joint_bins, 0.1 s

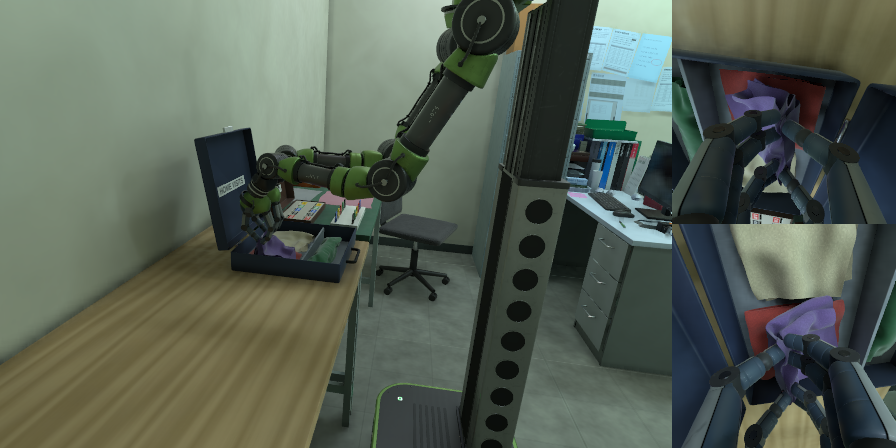R joints -19 22 72 -7 -59 -158, 628 -32 911, -9 10 -99, -100 0 9, 0, tips 0 -6 143, 12 8 144, -12 7 147. L joints -17 21 74 -7 -60 -159, 626 49 912, -9 -10 -99, 100 1 -9, 0, tips 0 6 143, 12 -12 144, -12 -9 147. Torso joints 745. Base. Camera 224 1186 1356, 14 -94 -31, -99 -17 5

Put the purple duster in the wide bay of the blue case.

128 130 123 128 131 128 0 128 128 128 128 128 128 128 128 128 128 128 125 128 133 129 0 128 128 128 128 128 128 128 128 128 128 128 128 128
